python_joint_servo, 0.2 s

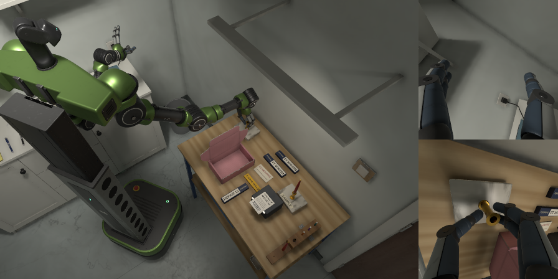R joints 33 39 46 22 -91 74, 587 -553 73, -9 -28 -96, -30 -91 29, 17, tips 0 -17 145, 12 17 146, -12 17 146. L joints -3 5 127 1 -76 30, 657 230 411, 97 26 2, 13 -41 -90, 126, tips 0 75 145, 12 -74 147, -12 -74 147. Torso joints 701. Base. Camera -420 -827 1467, 49 26 -83, 40 -91 -5
right.servo_j([0.584, 0.686, 0.796, 0.386, -1.589, 1.291])
right.gripper.move(0.017)
right.move_thumb(0.000, -0.017, 0.145)
right.move_index(0.012, 0.017, 0.146)
right.move_middle(-0.012, 0.017, 0.146)
left.servo_j([-0.051, 0.082, 2.215, 0.026, -1.326, 0.523])
left.gripper.move(0.126)
left.move_thumb(0.000, 0.075, 0.145)
left.move_index(0.012, -0.074, 0.147)
left.move_middle(-0.012, -0.074, 0.147)
torso.move(0.701)
base.move(0.000, 0.000, 0.000)

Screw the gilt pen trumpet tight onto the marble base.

right.servo_j([0.584, 0.684, 0.801, 0.254, -1.795, 0.696])
right.move_index(0.012, 0.017, 0.147)
right.move_middle(-0.012, 0.016, 0.146)
